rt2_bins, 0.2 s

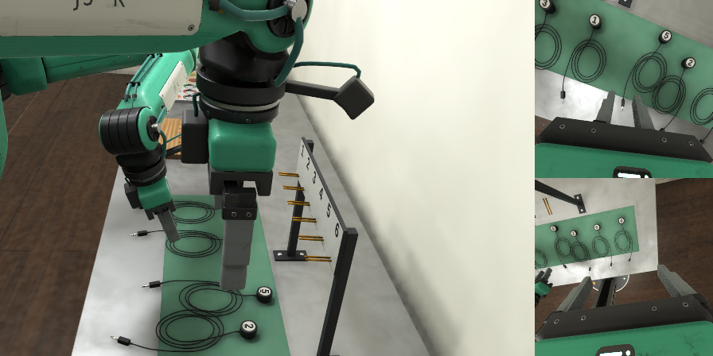R 489 -307 386, 0 0 -100, 0 -100 0, 110. L 430 67 122, 31 8 -95, 19 -98 -2, 30. Camera 446 -682 657, 17 86 -49, 99 -13 11

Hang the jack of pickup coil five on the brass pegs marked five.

0 128 128 128 128 128 128 0 115 117 105 128 118 134 186
